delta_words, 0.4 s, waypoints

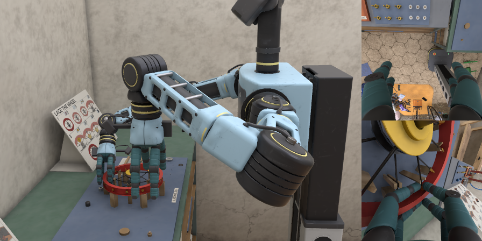R -280 598 1223, 1 73 -69, 8 -69 -72, 2, tips 18 -9 130, 19 9 130, -19 8 130, -19 -7 129. L -71 349 726, 0 100 0, 8 0 100, 112, tips 19 66 131, 19 -66 131, -19 -66 131, -19 66 131. Base. Camera 683, -1 30 95, 100 2 0

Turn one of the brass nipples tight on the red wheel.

R right 0 tipaway 0 close 2t500504498i500493496m500495498r500505498 L right 0
